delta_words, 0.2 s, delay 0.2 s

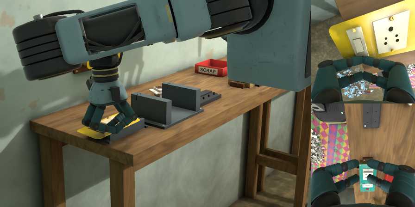R 265 290 1482, 0 100 0, -79 0 62, 14, tips 19 -15 109, 19 15 109, -19 15 109, -19 -15 110. L -101 409 1026, 8 100 -6, 83 -3 56, 0, tips 19 5 108, 19 -7 108, -19 -5 107, -19 5 107. Base. Camera 434, 0 31 95, 100 0 0

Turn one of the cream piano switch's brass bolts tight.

R away 1 tipaway 0 close 1t500500500i500500500m500500500r500500500 L away 1 cw 6t500491491i500516485m500514487r500486487 B500500500
